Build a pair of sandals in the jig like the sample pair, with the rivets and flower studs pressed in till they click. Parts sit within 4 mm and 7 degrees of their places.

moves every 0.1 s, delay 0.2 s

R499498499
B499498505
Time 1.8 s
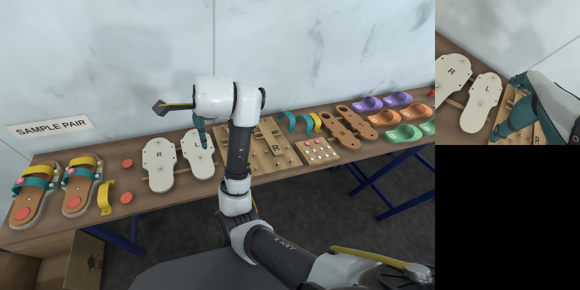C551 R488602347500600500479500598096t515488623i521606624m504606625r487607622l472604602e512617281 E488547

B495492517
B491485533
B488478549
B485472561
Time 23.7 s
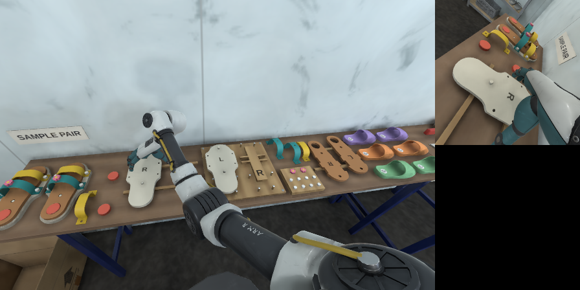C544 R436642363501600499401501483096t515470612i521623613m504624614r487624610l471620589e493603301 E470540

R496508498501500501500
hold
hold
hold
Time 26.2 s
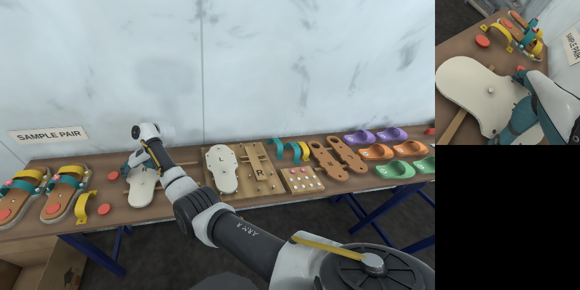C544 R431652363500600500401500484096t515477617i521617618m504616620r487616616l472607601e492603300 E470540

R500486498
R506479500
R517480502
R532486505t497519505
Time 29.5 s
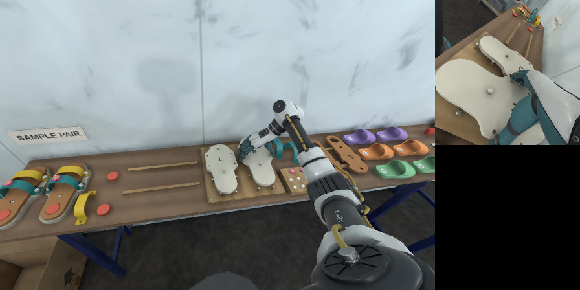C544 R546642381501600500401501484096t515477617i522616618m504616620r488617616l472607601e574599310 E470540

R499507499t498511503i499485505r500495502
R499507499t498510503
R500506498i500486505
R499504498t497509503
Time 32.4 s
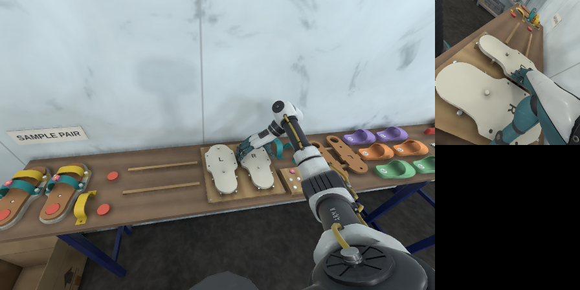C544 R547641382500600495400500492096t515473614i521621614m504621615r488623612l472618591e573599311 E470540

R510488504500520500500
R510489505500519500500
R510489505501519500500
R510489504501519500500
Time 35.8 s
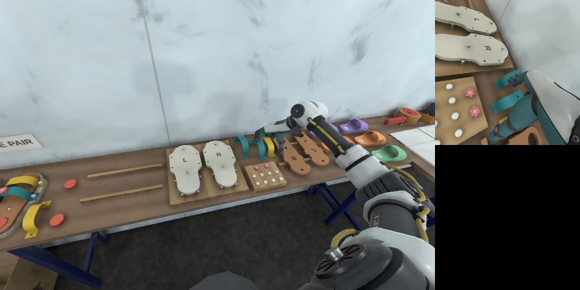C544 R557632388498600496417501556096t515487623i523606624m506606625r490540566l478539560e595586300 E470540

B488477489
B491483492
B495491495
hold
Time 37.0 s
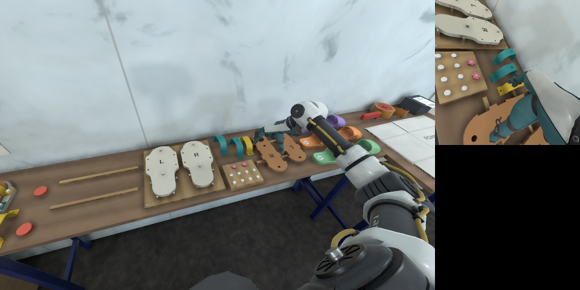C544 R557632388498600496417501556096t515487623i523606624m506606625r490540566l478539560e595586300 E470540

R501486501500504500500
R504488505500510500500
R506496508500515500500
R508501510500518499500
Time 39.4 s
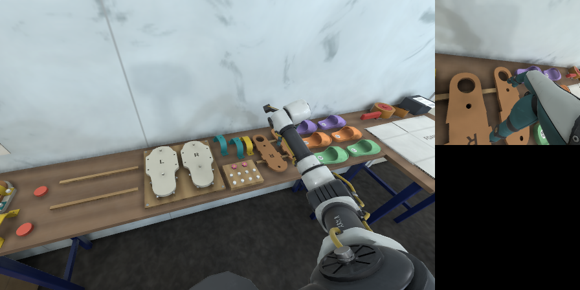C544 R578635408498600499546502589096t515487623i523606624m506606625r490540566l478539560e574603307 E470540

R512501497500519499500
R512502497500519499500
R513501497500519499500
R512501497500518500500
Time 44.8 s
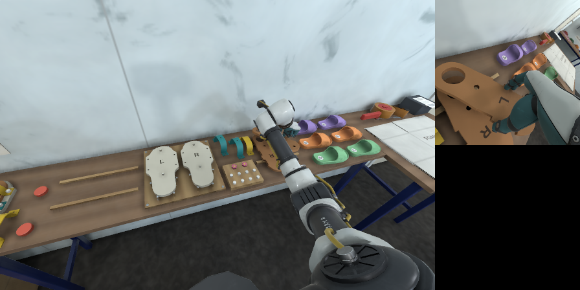C544 R572633401500600500572499570075t515502626i523587627m506598625r490543557l478541552e566609306 E470540

R468497493500481500500t499521500i500498500m501480498l500501499
R468497492500481500500
R468496492500480501500
R469495492500481501500
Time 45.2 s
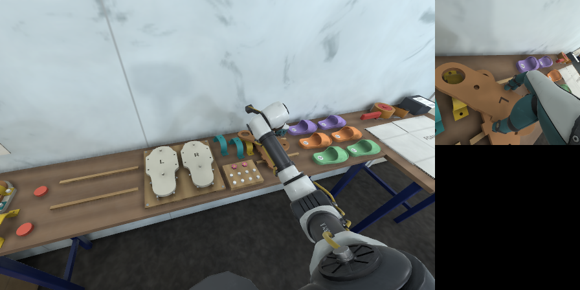C544 R558633399500600500550500587075t515502626i523586627m506598625r490543556l478542551e565613303 E470540

R468496492500481500500
R467497492500481500500
R468497493500481500500
R468496493500481501500
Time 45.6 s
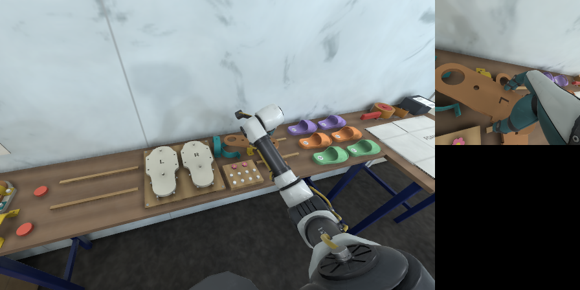C544 R543632395500600500521500598075t514502626i523586627m506598625r490543556l478542551e562615301 E470540

R468496493500481501500
R468496492500480500500
R468496492500480500500
R468496492500481501500
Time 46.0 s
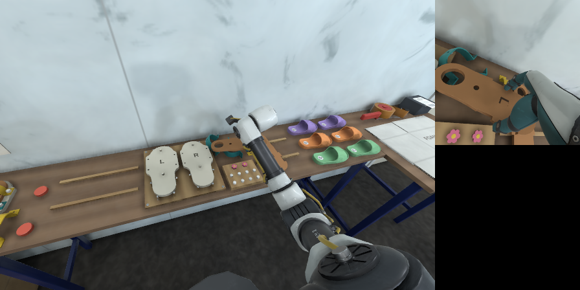C544 R530631393500600500493500600074t514502626i523586627m506598625r490543556l478542551e557617301 E470540

R468496492500481501500
R468496492500481500500
R468496493500481500500
R467497493500481501500
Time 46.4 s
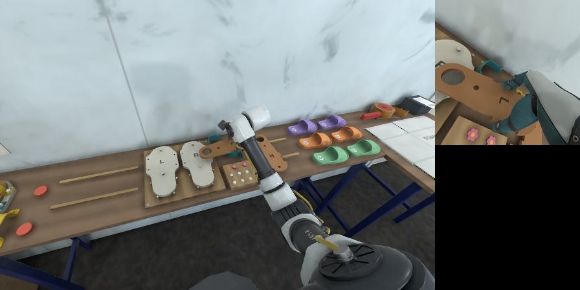C544 R517630390500600500465500594074t514502626i523586627m506598625r490543556l478542551e551619301 E470540

R468497492500481501500
R469496492500481500500
R468496492500481500500
R468496492500481500500
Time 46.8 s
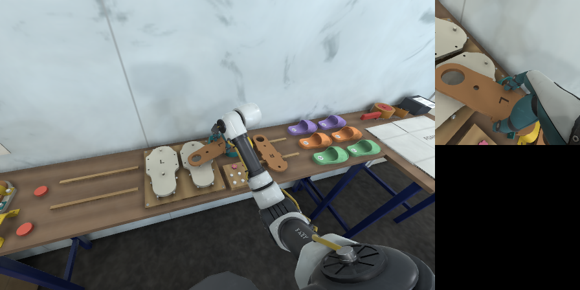C544 R504630388500600499441500581074t514502626i523586627m506598625r490543556l478542551e542619303 E470540

R468496492500481500500
R468496493500481501500
R468496493500481501500
R468497492500481500500
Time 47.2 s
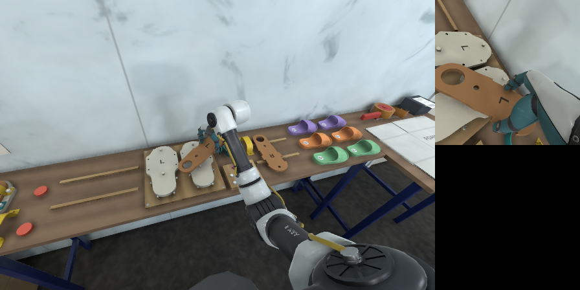C544 R492629385500600499423500564074t514502626i523586627m506598625r490543556l478542551e532617305 E470540

R468496492500481500500
R468496492501481500500
R468496492501481501500
R468497492500481501500
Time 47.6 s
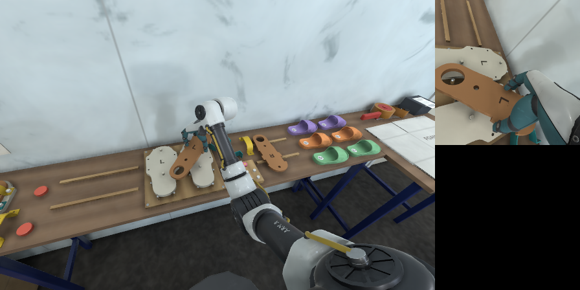C544 R477628382500600499407500537074t514502626i523586627m506598625r490543556l478542551e522613307 E470540

R469496492500481500500
R469496492500481500500
R468496492500481500500
R467496492500481500500
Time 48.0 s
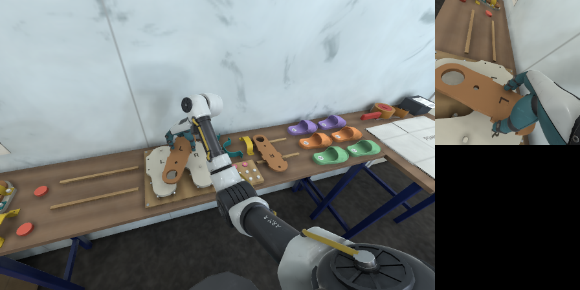C544 R464628380500600499401500510074t514502626i523586627m506598625r490543556l478542551e512606310 E470540

R468497493500481500500
R471500493500481500500
R475505493500484501500
R483513495501490501500
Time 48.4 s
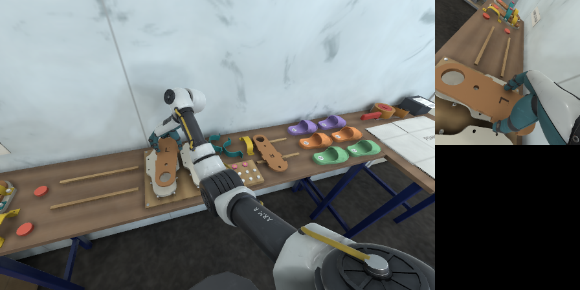C544 R451628377500600499402500482074t514502626i523586627m506598625r490543556l478542551e502596313 E470540

R491519497501495500500
R496520498
R499515498500500500500
hold
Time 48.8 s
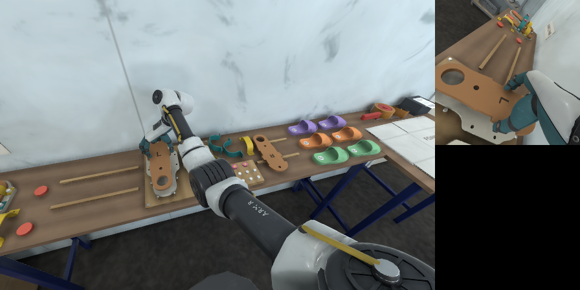C544 R446635376500600499404500472074t514502626i523586627m506598625r490543556l478542551e499592314 E470540

hold
hold
R501498500498500501500
R502498501495501501500
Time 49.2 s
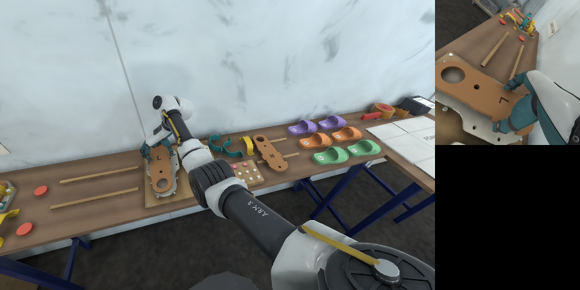C544 R446637376500600499404499472074t514502626i523586627m506598626r490543556l478542551e499593313 E470540

R503497502494501502500t500522500i499498500m501479498
R504496501494501502500
R504497501494500502500
R503497500495500502500
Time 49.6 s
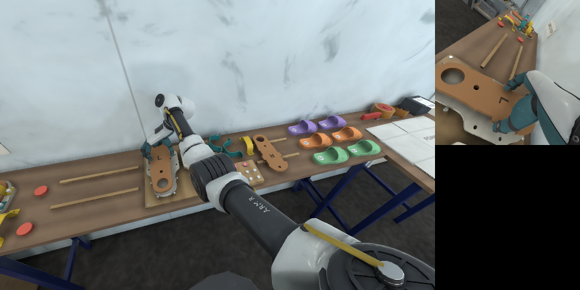C544 R448637377497600491404495474074t514502626i523585627m507598626r490543556l478542551e501587317 E470540

R502497499497501501500
R501498498
R500498498500500500500
R500497498
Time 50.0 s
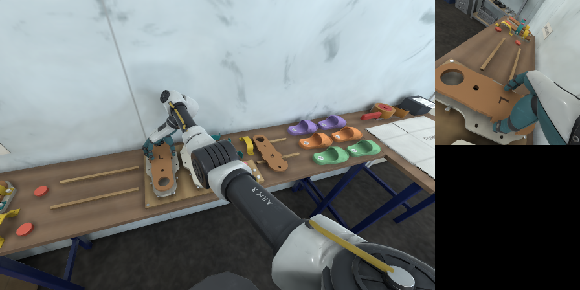C544 R448637377496599486404492475074t514502626i522585627m507598626r490543556l478542551e501582320 E470540

hold
hold
hold
R501498497
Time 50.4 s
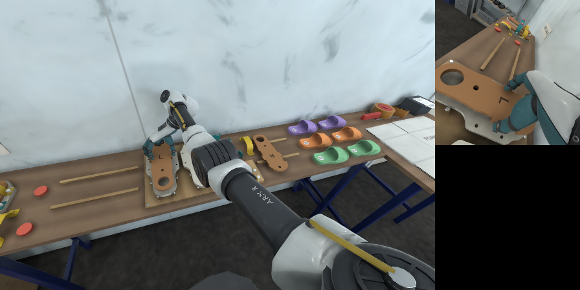C544 R448637377495599486404492474074t514502626i522585627m507598626r490543556l478542551e501581320 E470540

hold
hold
hold
R500500499499500499500t501518500i500501500m500484499
R501501498497501499500t501515500i500503500m500486499e496465510
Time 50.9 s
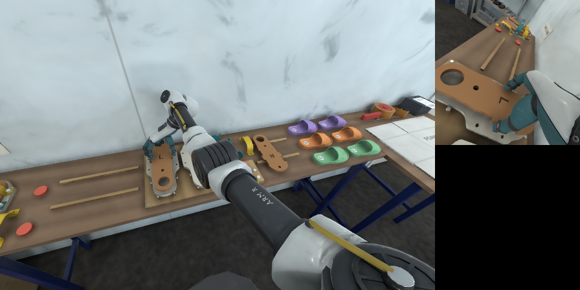C544 R448637377495599486404492474074t514502626i522585627m507598626r490543556l478542551e501582320 E470540

R501500497t501512500i500504500m500487499e498479505
R502502496t500510500m500487499e501503500
R501502496t499508501i501502500m500486499e501504499
R501503496m500485499e500495500
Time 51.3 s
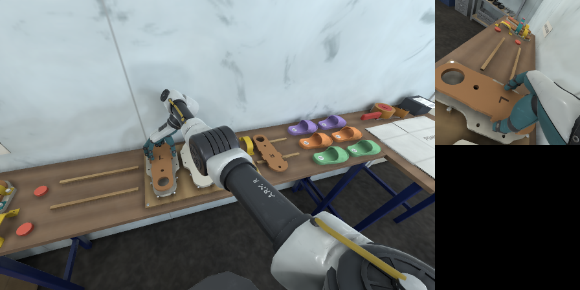C544 R449638377496599483403492475076t515502625i522588627m507598625r490543556l478542551e500575322 E470540

R501502496t500509501
Rm500488500
hold
hold
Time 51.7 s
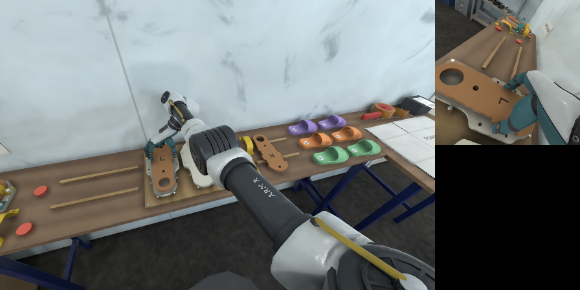C544 R449639377496599484403492475078t515500625i523589627m507596625r490543556l478542551e500573322 E470540

R499499498502500500500t500510501e503522494
R499499497504500500500
R499499496505500500500m500489499
R499499496505501501500
R499499497504501501500
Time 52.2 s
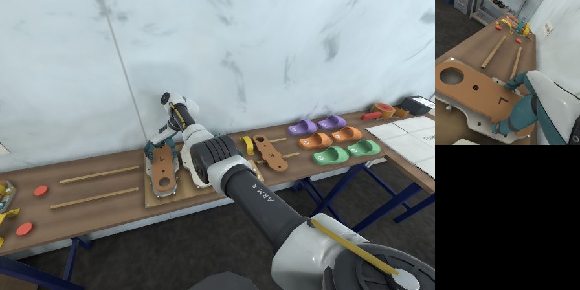C544 R448639377496599487403493475078t515500625i523589627m507596625r490543556l478542551e501585319 E470540

R499500497503500500500
hold
Rt501507499i500499499m499497500
Ri500498499
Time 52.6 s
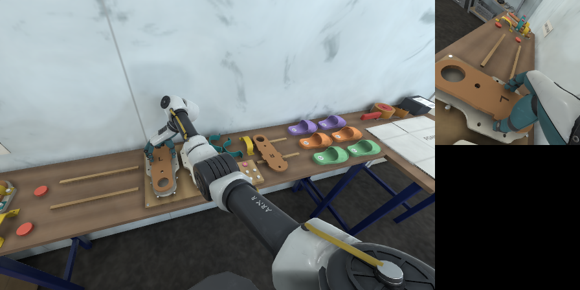C544 R448640377495600492403494475064t515508626i523589627m507586624r490543556l478542551e502591316 E470540

Rt501505499m499498500
Rt500507499i500494500m500494500
Rt500508499i500493500m500492500
Rt500508498i500492499m500492499
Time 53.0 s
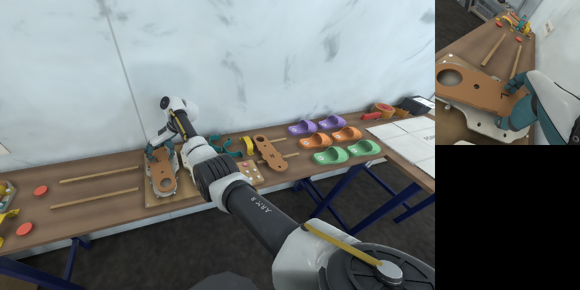C544 R448640377495600492403494475057t516513625i523587626m506584624r490543556l478542551e502591316 E470540

Rt500509498i500492499m500491499
Rt501510498i500492499m500491499
Rt500503501i500498501m500498501r500500501l501499501
Rt500487502i500514502m500513503r500499502l501498503
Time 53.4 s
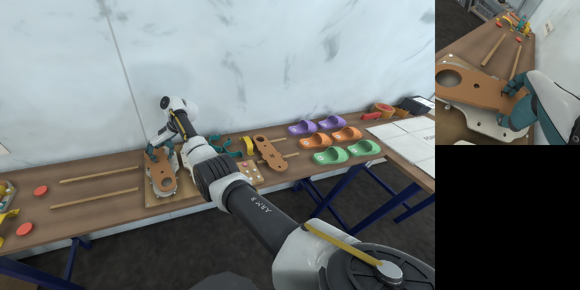C544 R448640377495600492403493475041t515520624i523577625m506575624r490543556l478542551e502591316 E470540

Rt500472501i500526501m500529502r500498505l501499505
Rt500469498i500527498m500531500r500498508l500498505
Ri500517497m500526498l500499503
Rm500510499l500500502
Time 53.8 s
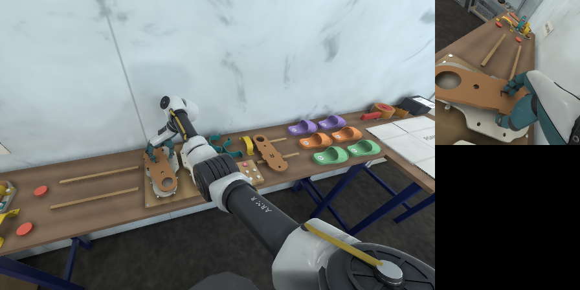C544 R448640377495600492403493475086t515497625i524598627m506598626r490541561l478540555e502591316 E470540

Rm500502500r500500502l500500502
hold
Rm500498500
Rl501500501
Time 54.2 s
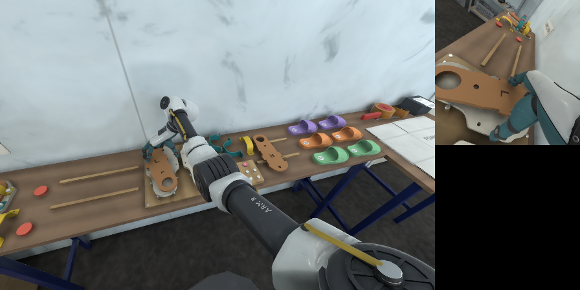C544 R448640377495600492403494475096t515488623i524606624m506607625r490541565l478540558e502591316 E470540

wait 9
R500498499
hold
hold
hold
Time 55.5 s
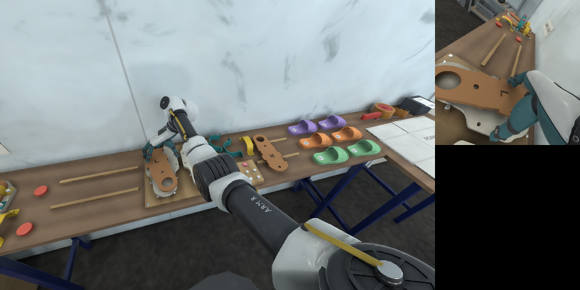C544 R448640377495600492403494475096t515488623i524606624m506606625r490541566l479540559e502590316 E470540

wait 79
R499490498
R499483498
R497481497502496499500
R495485495504492497500
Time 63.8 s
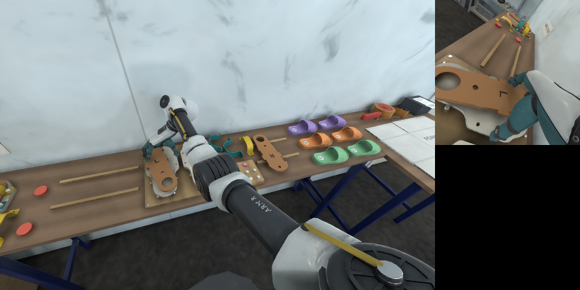C544 R448636377495600493403494475096t515488623i524606624m506606625r490541566l479540559e502590316 E470540

R492486493505488495500
R490487492506486495500
R490487493506486495500
R491489493506488495500
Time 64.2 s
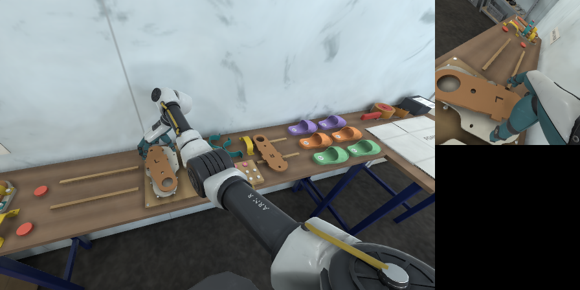C544 R445631375502600500409502458096t515488623i524606624m506606625r490541566l479540559e497584316 E470540

R494490494505491496500
R496493495503493498500
R498495497502496499500
hold
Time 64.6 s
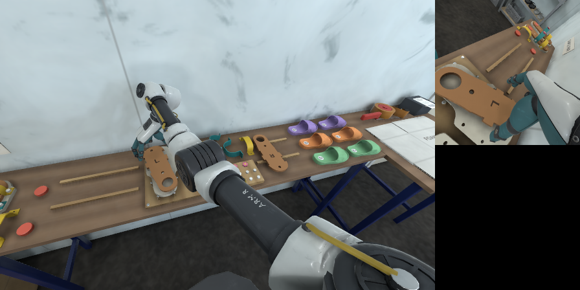C544 R443628374506600506415509448096t515488623i524606624m506606625r490541566l479540559e492578316 E470540

hold
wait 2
R500502498e500501501
R500510498e500512502
R500517498e499525502
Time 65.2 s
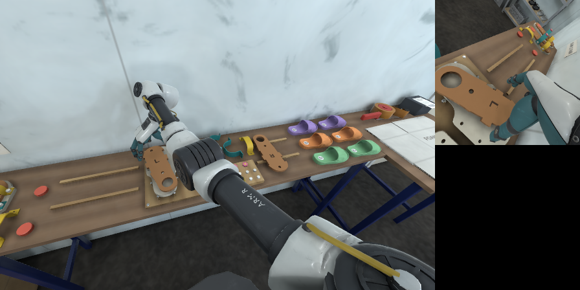C544 R442628374507600507416509447096t515488623i524606624m506606625r490541566l479540559e492578316 E470540

R500517498e499530502
R500509499e499522501
R500499498e500509502
hold
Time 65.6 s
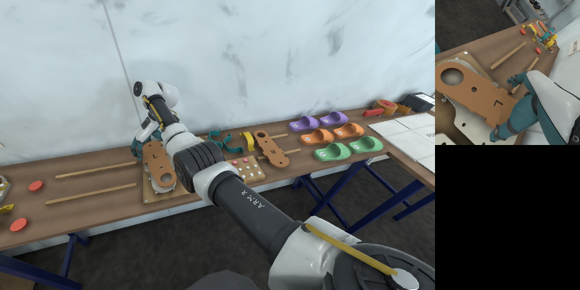C545 R444628372507600507416509447096t515488623i524606624m506606625r490541566l479540559e493582313 E470540

hold
hold
hold
hold
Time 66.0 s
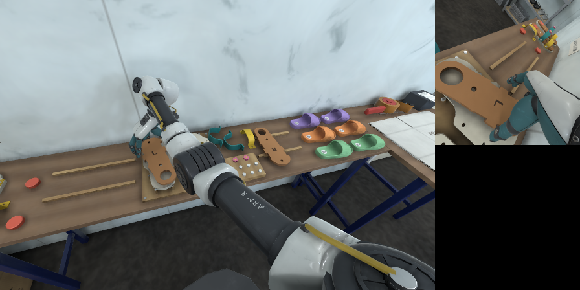C545 R444627371507600507415509447096t515488623i524606624m506606625r490541566l479540559e493582313 E470540

hold
hold
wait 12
R500506499
R500514499499500500500
